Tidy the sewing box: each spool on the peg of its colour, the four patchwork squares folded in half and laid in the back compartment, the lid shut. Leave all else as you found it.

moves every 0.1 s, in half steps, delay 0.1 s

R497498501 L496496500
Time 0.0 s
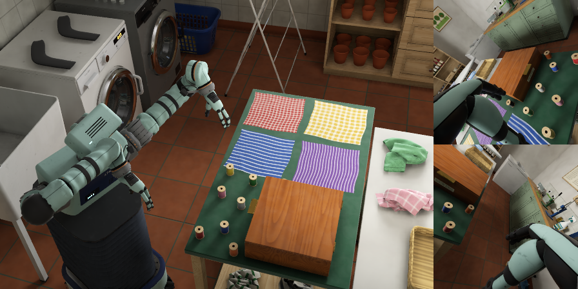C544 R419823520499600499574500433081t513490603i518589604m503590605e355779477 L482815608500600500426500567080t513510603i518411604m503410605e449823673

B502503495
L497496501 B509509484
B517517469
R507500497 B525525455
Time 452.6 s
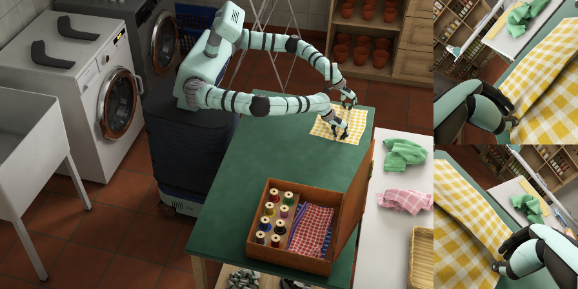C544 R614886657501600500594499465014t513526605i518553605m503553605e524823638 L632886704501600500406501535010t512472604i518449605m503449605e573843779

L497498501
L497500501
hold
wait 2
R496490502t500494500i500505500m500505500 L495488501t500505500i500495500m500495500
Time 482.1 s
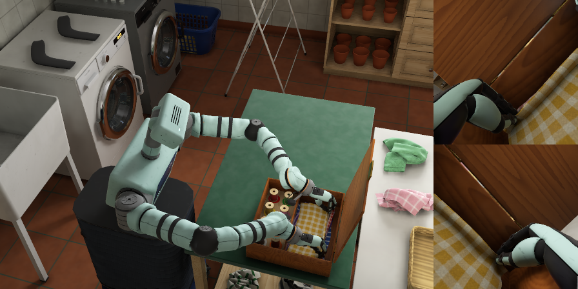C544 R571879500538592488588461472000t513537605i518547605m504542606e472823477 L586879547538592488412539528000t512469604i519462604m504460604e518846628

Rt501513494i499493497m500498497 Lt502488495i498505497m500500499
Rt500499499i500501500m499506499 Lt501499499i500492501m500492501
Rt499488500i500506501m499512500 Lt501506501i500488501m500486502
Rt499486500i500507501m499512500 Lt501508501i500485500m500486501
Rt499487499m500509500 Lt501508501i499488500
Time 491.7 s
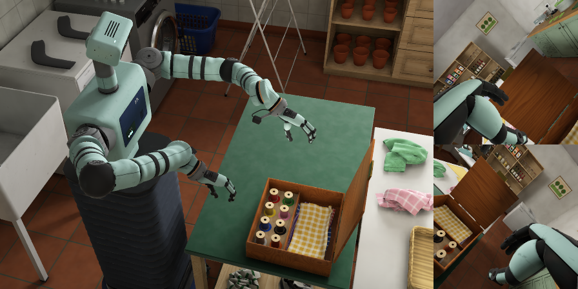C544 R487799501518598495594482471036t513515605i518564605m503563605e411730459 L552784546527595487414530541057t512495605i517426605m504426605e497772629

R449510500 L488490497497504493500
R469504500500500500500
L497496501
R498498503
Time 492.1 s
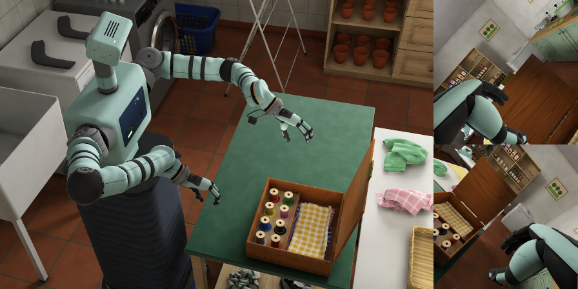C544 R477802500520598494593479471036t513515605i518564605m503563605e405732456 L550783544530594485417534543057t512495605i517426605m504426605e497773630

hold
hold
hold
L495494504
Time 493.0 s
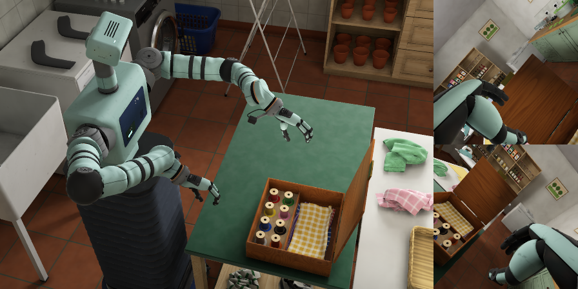C544 R477802500520598494593480471036t513515605i518564605m503563605e405732456 L550782544530594485416534543057t512495605i517426605m504426605e497773630

L499498509500498500500 B500500497
L500498512 B500499496
L501496514500498500500 B500499495
L500496516500498500500 B500499494
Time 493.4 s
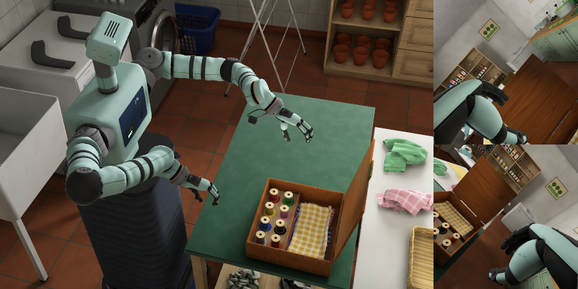C544 R477802500520598494593480470036t513515605i518564605m503563605e404732456 L550782545530594485416534543057t512495605i517426605m504426605e498773630

R499496502 L502498520500496500500 B500499493
L503498523 B500499492
L504496525500496500500 B500499490
L504496528500496500500 B500499489
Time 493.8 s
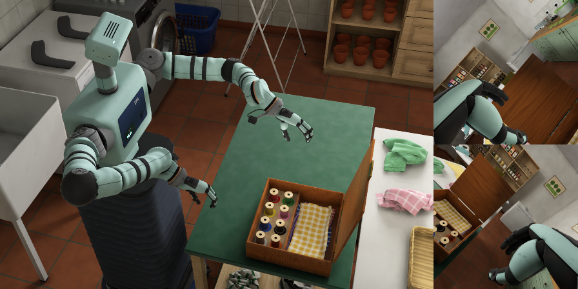C544 R475802497519598494593480468036t513515605i518564605m503563605e401732456 L550782545530594485416534543057t512495605i517426605m504426605e499773630

L505496531500496500500 B500499488
L506496534500494500500 B499498487
L506498536500494500500 B499498486
L504496537500494500500 B500498485
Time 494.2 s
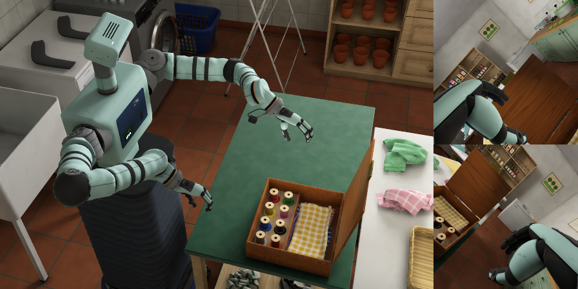C544 R472802494519598493591480465036t513515605i518564605m503563605e396732455 L550782545530594485416534543057t512495605i517426605m504426605e500774631

L506496541500492500500 B500498484
L508498542500492500500e499496532 B500498483
L508498545500494500500 B500498482
L510496546500494500500 B500498481
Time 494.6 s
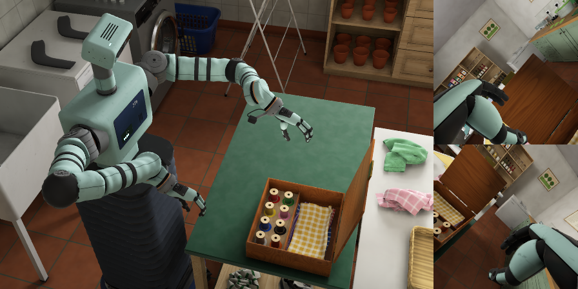C544 R467802489519598492589480460036t513515605i518564605m503563605e389732454 L550782545530594484416534542057t512495605i517426605m504426605e502774631

L509496547500492500500 B500497481
L507498551500492500500 B499497480
L507496551500492500500 B499497479
L509496552500490500500 B500497479
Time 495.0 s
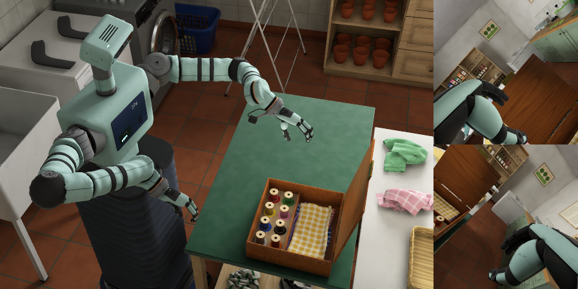C544 R461802484518598491587480455036t513515605i518564605m503563605e381732454 L550782545530594484417534543057t512495605i517426605m504426605e504774632

L511496553500490500500 B500498478
L511498556502490501500 B500498477
L512498558502490501500 B500497477
L511498556500492500500 B499497477
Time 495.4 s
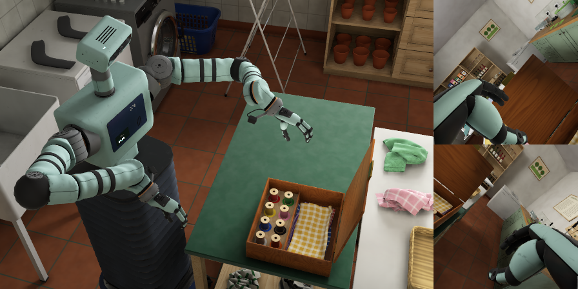C544 R453802479518598490584480449036t513515605i518564605m503563605e372732454 L550782545530594484416534543057t512495605i517426605m504426605e507773632

L510496557500492500500 B499497477
L509496559500490500500 B500497476
L510496557500490500500 B500497476
L510498557502490501500 B500497476
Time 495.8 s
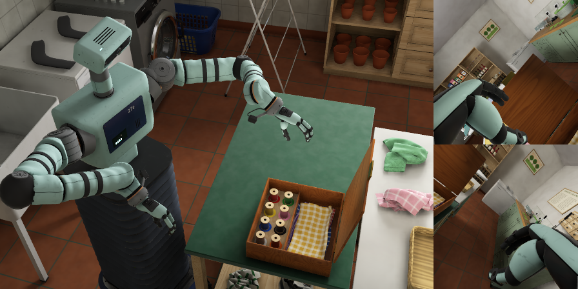C544 R445802474517598488580479443036t513515605i518564605m503563605e362732455 L550782545530594484416534543057t512495605i517426605m504426605e508773633

L512498558502490501500 B500497476
L512496558500490500500 B499497476
L511496560500490500500 B499497476
L509496559500490500500 B500497476
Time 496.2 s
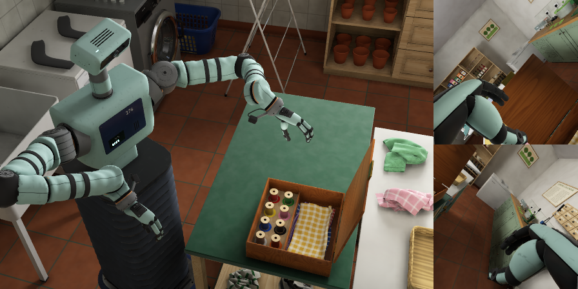C544 R437802469516598487575480437036t513515605i518564605m503563605e352732456 L550782545530594484416534543057t512495605i517426605m504426605e509771634

L510496557500490500500 B500497476
L511498556502490501500 B499497476
L511498556503490499500 B499497477
L510496557501490498500 B500497477
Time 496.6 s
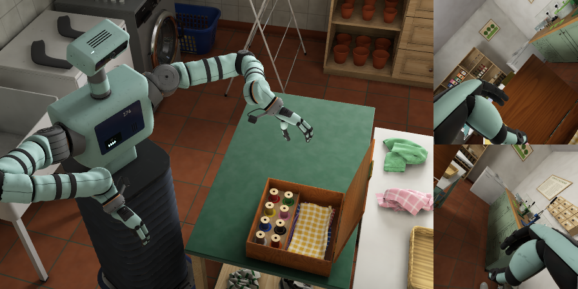C544 R427802465515598486570480432036t513515605i518564605m503563605e342732459 L550782545530594484416534543057t512495605i517426605m504426605e510767635

L510496554500490500500 B500497477
L509498552500492500500 B500497478
L510498550500492500500 B500497479
L510496550500492500500 B500498480
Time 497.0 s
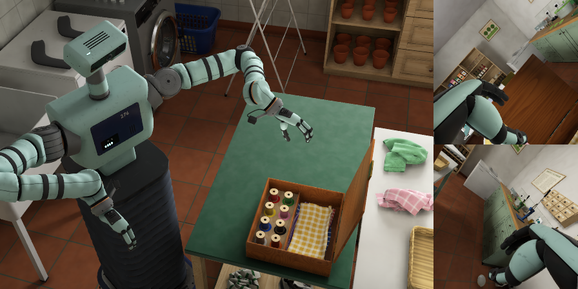C544 R418802462514598485565480427036t513515605i518564605m503563605e333732461 L550782545531594484417535543057t512495605i517426605m504426605e509762635

L508496549500492500500 B499498480
L509496547500492500500 B499497481
L507496546502492501500 B500498482
L505496543502492501500 B500498482
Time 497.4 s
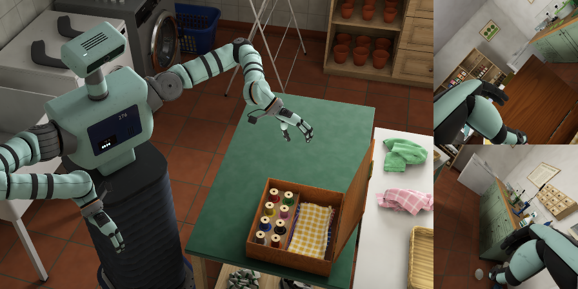C544 R411802460513598484561480423036t513515605i518564605m503563605e326732465 L550783545531594484417535543057t512495605i517426605m504426605e507755636

L507496539500492500500 B500498483
L506496536500494500500 B500498484
L506496536500494500500 B500498485
L505496535500494500500 B500498487
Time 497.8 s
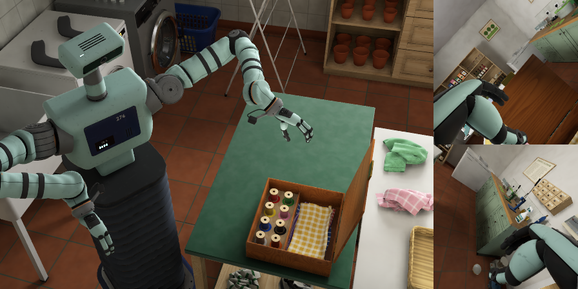C544 R404802458512598483556480420036t513515605i518564605m503563605e319732468 L550782544530594484416534543057t512495605i517426605m504426605e504746635

L504496533500496500500 B500498488
L504496528500496500500 B499499488
L504496525500496500500 B499499489
L504498525500496500500 B500499491
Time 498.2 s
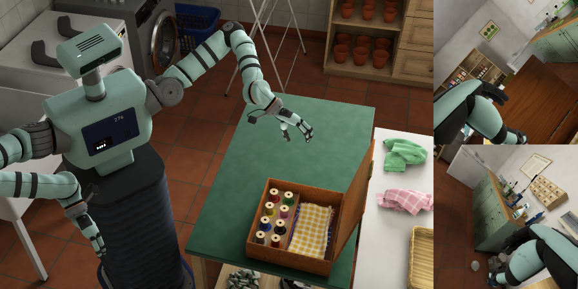C544 R398802457511598483553480418036t513515605i518564605m503563605e314732470 L550782544531594484417534543057t512495605i517426605m504426605e499736634

L504496521500496500500 B500499492
L503496518502496501500 B500499493
L501498514 B500499494
L500496512500498500500 B500499495
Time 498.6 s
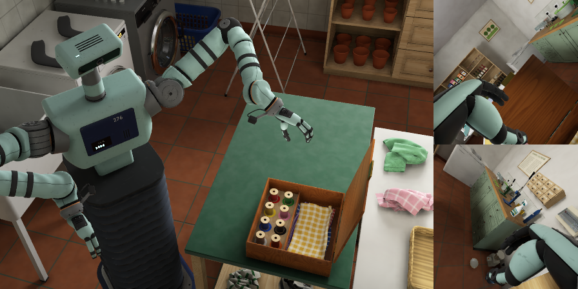C544 R395802457511598483551480416036t513515605i518564605m503563605e312732472 L550782545530594484416534543057t512495605i517426605m504426605e497732632

L498494511 B500500497
B500500498
L500498504
hold
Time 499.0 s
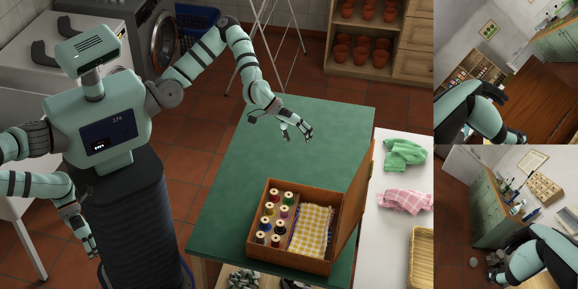C544 R394802457511598483550480416036t513515605i518564605m503563605e310732473 L550782544530594484416534543057t512495605i517426605m504426605e496730631

hold
hold
hold
L510492494499500497500
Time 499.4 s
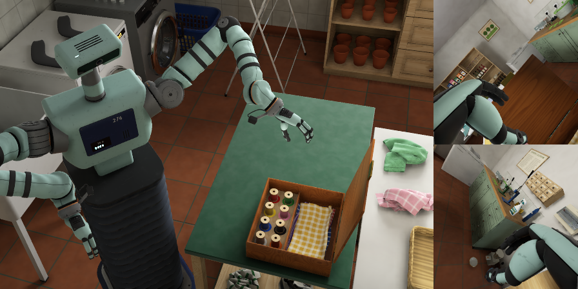C544 R394802457511598483550480416036t513515605i518564605m503563605e310732472 L550782544530594484416534543057t512495605i517426605m504426605e496730631

L523488485498500496500
L529486482498500496500
L532486482498500496500
L533486480497500493500
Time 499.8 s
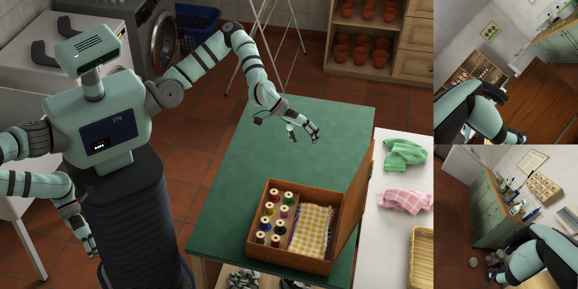C544 R394802457511598482550480416036t513515605i518564605m503563605e310732472 L556780541532593483417536543057t512495605i517426605m504426605e500735630

L533486480497500493500
L534486478497500493500
L537488478497500493500
L539490477497500493500
